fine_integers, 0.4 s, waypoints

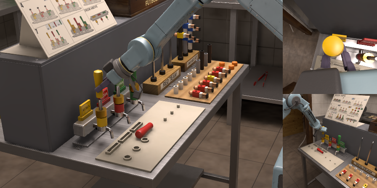R 745 120 193, 72 26 -65, 34 -94 0, 23. Base. Camera 8 1260 741, 42 -82 -39, -89 -44 -4
74532,12040,19291,-26871,-4722,-12486,2322,0,0,0

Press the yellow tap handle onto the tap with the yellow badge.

74648,11961,18687,-26879,-4740,-12483,1412,0,-1,-1
